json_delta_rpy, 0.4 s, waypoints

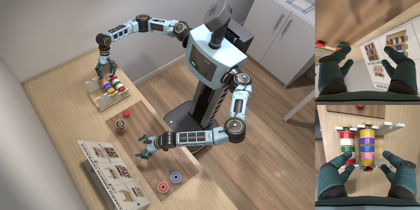R 545 -376 186, 25 31 -92, 97 0 26, 66, tips 19 -41 131, 19 41 131, -19 41 131, -19 -41 131. L 632 145 140, 46 -45 -77, 69 72 0, 72, tips 19 44 131, 19 -44 131, -19 -44 131, -19 44 131. Base. Camera 860 524 1333, -33 -40 -86, -81 59 4

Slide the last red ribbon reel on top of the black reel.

{"right": {"position": {"x": -0.2, "y": 0.6, "z": 0.3}, "rotation": {"roll": -0.1, "pitch": 0.0, "yaw": 0.0}, "thumb": {"thumb_x": 0.0, "thumb_y": -0.3, "thumb_z": 0.0}, "middle": {"middle_x": 0.0, "middle_y": 0.8, "middle_z": 0.0}, "ring": {"ring_x": 0.0, "ring_y": -0.8, "ring_z": 0.0}}, "left": {"position": {"x": 15.4, "y": 169.0, "z": -40.3}, "rotation": {"roll": -0.1, "pitch": 0.1, "yaw": 8.0}, "grip": 0.64, "thumb": {"thumb_x": 0.0, "thumb_y": -0.2, "thumb_z": 0.0}, "index": {"index_x": 0.0, "index_y": 0.3, "index_z": 0.0}, "middle": {"middle_x": 0.0, "middle_y": -0.3, "middle_z": 0.0}, "ring": {"ring_x": 0.0, "ring_y": 0.3, "ring_z": 0.0}}, "base": {"forward": 0.0, "left": 0.1, "turn_left": 0.0}}
